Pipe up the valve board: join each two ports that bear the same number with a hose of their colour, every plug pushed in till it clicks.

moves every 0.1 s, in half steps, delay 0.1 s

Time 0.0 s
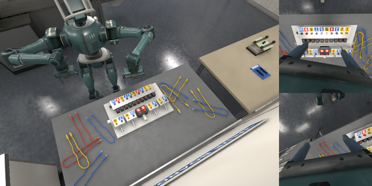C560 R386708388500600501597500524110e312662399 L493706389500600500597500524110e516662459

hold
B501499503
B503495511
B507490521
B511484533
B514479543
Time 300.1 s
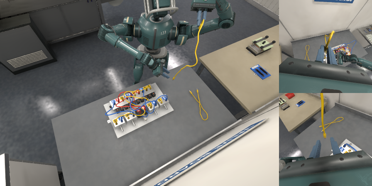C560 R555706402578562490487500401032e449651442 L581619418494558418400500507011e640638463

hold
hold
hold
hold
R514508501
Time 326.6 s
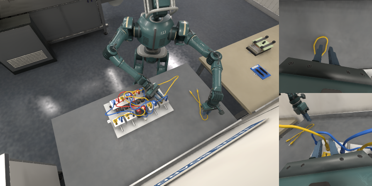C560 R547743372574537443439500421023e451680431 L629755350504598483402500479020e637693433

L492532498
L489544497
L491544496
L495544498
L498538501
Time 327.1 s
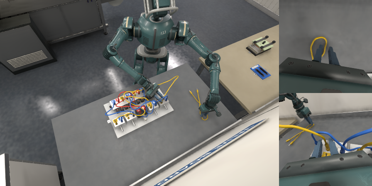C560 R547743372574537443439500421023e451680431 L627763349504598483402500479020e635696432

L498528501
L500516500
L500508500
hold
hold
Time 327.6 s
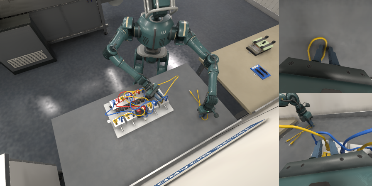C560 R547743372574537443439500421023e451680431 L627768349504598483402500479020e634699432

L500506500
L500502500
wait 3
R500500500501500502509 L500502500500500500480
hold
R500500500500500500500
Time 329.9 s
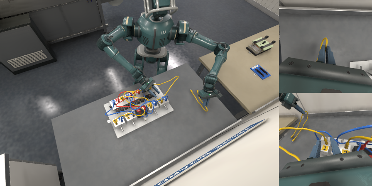C560 R535732378570545445439500421032e444665437 L621733359510588455403500478005e652686448

R441398518514500518500 L479402536471498493500
R441390513514500518500 L480396538468498492500
R445386511514500518500 L478394539468498492500
R446384509514500518500 L478390539468498492500e512478527
R453382509510494515500 L476386540471498493500
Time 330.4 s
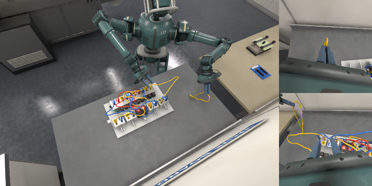C560 R520704382562562452439500421032e441637456 L616706369517571432403500476005e658682458

R463378511504484507500e461496541 L477382542471498493500
R480376509498472496500e439534512 L475378543473500492500
R497384506492462484500e441558484 L473378544474500494500
R513396507489454474500e460562467 L473376544477498494500
R523410508488450468500e476562456 L476376544477498494500
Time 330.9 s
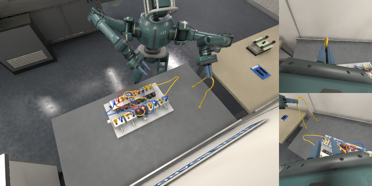C560 R515673384573560466458500409032e432637464 L609675380521551417403500475005e658676461

R527424508490452464500e495558448 L476376544478498493500
R529434507493454465500 L476374544478498493500
R526448506496462471500 L476374544479498495500
R518464504498474479500 L476376544479500495500
R511480503500484487500 L474376545478500493500e469440494
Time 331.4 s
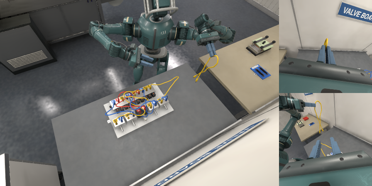C560 R521655385594534497496500400032e432652451 L602639393525531408404500473005e651661456

L476378544478498493500e467438497
L480400538484498495500e471444504
R501500502 L486430525487500498500e482458514
L493460513492500498500e493474517
L498484505
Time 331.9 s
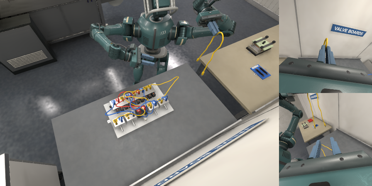C560 R522653386595531500500500400032e432653450 L598616401527517405404500473005e645648458

hold
hold
hold
hold
hold
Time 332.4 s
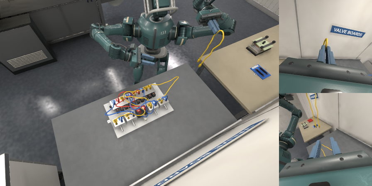C560 R522654386595531500500500400032e432653450 L598616402527517405404500473005e645648458

hold
hold
hold
hold
hold
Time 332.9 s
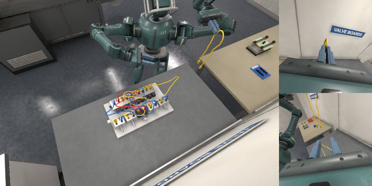C560 R522654386595531500500500400032e432653450 L598616401527517405404500473005e645648458

hold
hold
hold
hold
hold
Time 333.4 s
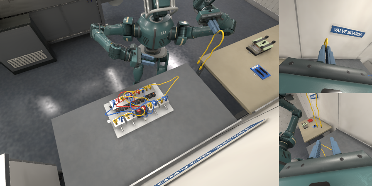C560 R522654386595531500500500400032e432653450 L598616401527517405404500473005e645648458

hold
hold
hold
hold
hold
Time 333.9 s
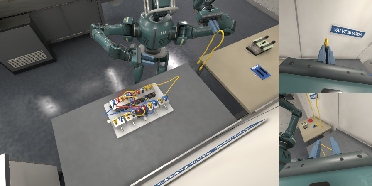C560 R522654386595531500500500400032e432653450 L598616401527517405404500473005e645648458

hold
hold
R525504505499502503500
R553510510499504507500
R585518516499504512500
R603524520501506515500e553462492
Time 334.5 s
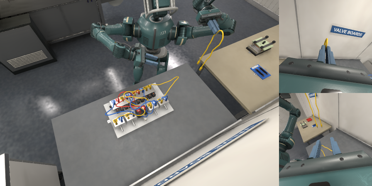C560 R532655388594535498498500400032e436650448 L598616402527517405404500473005e645648458

R614524523502508517500e567452494
R617524524500508518500e576452494
R617524524500508518500e585458493
R616526522500508516500e594460498
R614526523501508515500
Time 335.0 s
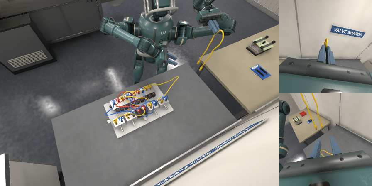C560 R559661393587548493492500400032e452641447 L598616402527517405404500473005e645648458

R614528523501506515500
R610534516502506512500
R602538509501504511500
R581538502
R555532498
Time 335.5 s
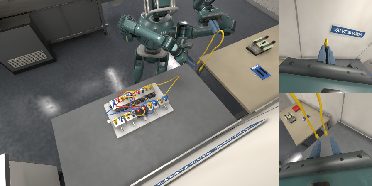C560 R587670397580558490488500401032e479636446 L598616401527517405404500473005e645648458

R529520496500502500500
R512508496
hold
R500502500
hold
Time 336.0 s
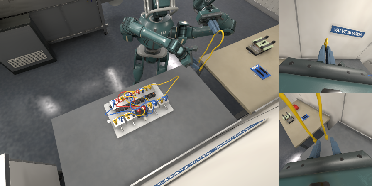C560 R593673397580559489487500401032e487639445 L598616402527517405404500473005e645648458

hold
R512508496500500496500
R521516493499500494500
R528520492499500494500
R528518492
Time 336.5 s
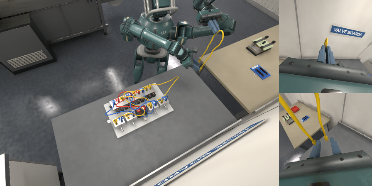C560 R597676396582556489487500401032e489642443 L598616401527517405404500473005e645648458

R522514495
R514510497
R506504499e508500502
R502502499e504498503
Re501498502
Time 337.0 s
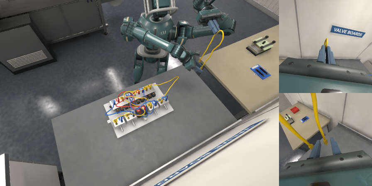C560 R600678395582556489487500401032e492644443 L598616401527517405404500473005e645648458

hold
R500500500500500500468
hold
hold
hold
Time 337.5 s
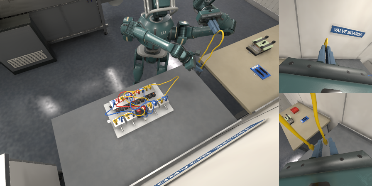C560 R600678395582556489487500401013e492644443 L598616401527517405404500473005e645648458

hold
hold
R498496501 L503502501
R493480504 L519510506502504499500
R486460508500504500500 L541520512503512501500
R478434514500506500500 L570534521506520503500
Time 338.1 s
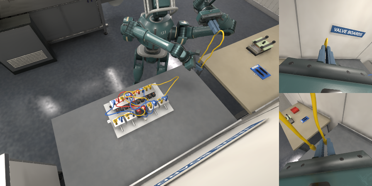C560 R600677395582556489487500401011e492643443 L599617402526517405404500474005e647649459

R473416517501506502500 L590544529508524502500
R468408517499506503500 L598550531510526502500
R470414516499508503500e489456542 L594550532509526500500
R475434513501506502500e493466533 L578540527509522500500
R484458508 L556528520507516501500
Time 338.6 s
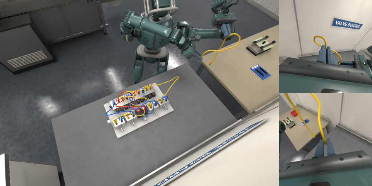C560 R592657399581557484481499402011e487632452 L621628409505524403400500494005e663673475

R492482502 L530516509504508500500
hold
hold
L500498500500500500500
L500500500
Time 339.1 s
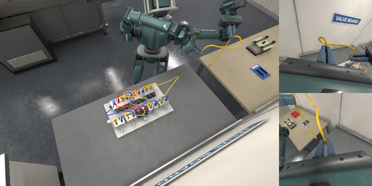C560 R590651400580557483480500402011e487630454 L628631411498527404400500502005e665680482

hold
hold
hold
hold
hold
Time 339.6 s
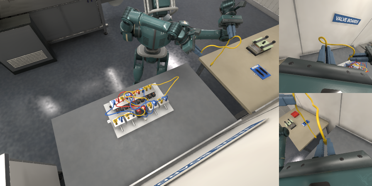C560 R590651400580557483480500402011e487630454 L628631411498527404400500502005e665680482

hold
hold
hold
hold
hold
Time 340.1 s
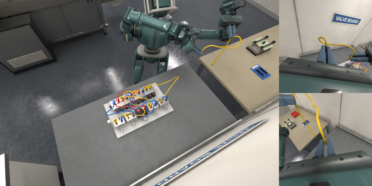C560 R590651400580557483480500402011e487630454 L629631411498527404400500502005e665680482

hold
R500498500
hold
hold
hold
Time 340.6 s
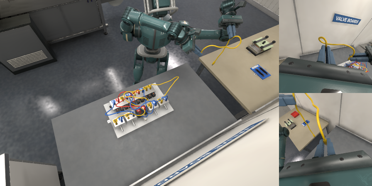C560 R590651400580557483480500402011e487630454 L628631411498527404400500502005e665680482

hold
L501500502500500500527
L506506515504500500500
L510512531511500499500
L515518553520500499500
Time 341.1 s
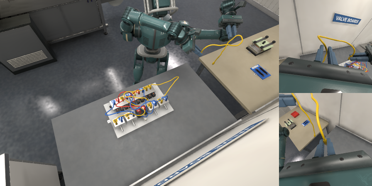C560 R590651400580557483480500402011e487630454 L629632413498529404400500502024e666680483

R500498500500502500500 L520524567527502499500
R496482502 L522530572530504500500
R495460503500504500500 L524540566525510500500
R489432506500506500500 L520556533504526500500
R488416507500506500500 L516572496481540503500e502616585
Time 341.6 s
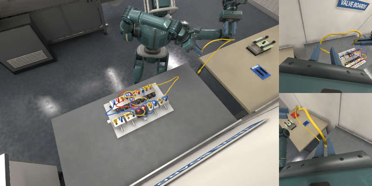C560 R590647400580557482478500402011e487629456 L634639428495547412400500505032e666682485

R489408508500506500500 L513582477472548506500e489636594
R489416506500508500500 L510580476472552508500e476620578
R488436504 L510580476479550507500e471594556
R492458502499504498500 L511582478484550508500e473574535
R498480501 L510586481489550506500e479552516
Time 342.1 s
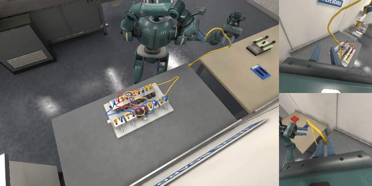C560 R587626402579557477472500404011e493626461 L637659425457529415411500545032e663710504

L513586482493550504500e488532502
L514586484498550501500e498510488
L515588485501550497500e506494481
R499500498 L513586486503550494500e511480474
L514580488502546492500e516464475
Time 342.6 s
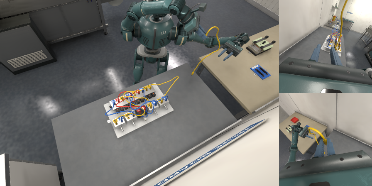C560 R586624402579557476471500404011e494627461 L640681420422523442440500580032e660718504

L510560490503534494500e517458482
L506540494502522495500
L504518498
hold
L500500500500500500500
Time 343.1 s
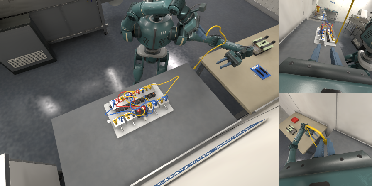C560 R586624402579557476471500404011e494627461 L643695418410527465464500593032e663710500

hold
hold
hold
hold
hold
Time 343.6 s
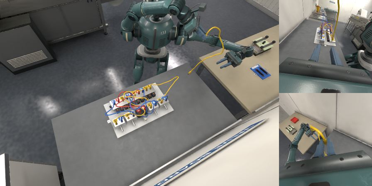C560 R586624402579557476471500404011e494627461 L643695418410527465464500593032e663710500

hold
hold
hold
hold
hold
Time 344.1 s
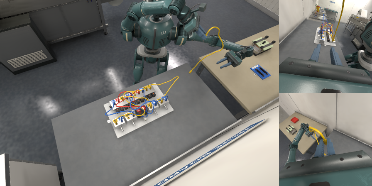C560 R586624402579557476471500404011e494627461 L643695418410527465464500593032e663710500

hold
hold
hold
hold
hold
